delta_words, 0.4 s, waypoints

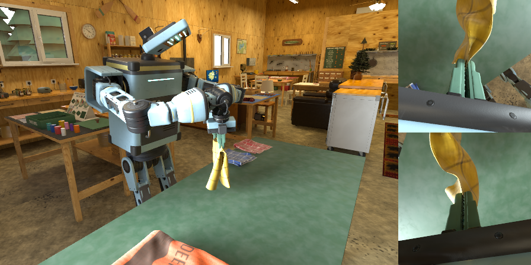R 88 338 928, 4 98 20, 100 -5 6, 2. L 76 348 1063, 6 95 -31, -100 5 -6, 3. Base. Camera 1374, 0 29 96, 100 2 0

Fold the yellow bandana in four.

R left 3 near 10 tipnear 1 cw 10 tipright 2 close 1 L right 25 up 1 near 7 tipnear 1 cw 11 tipright 2 close 2 B500500500
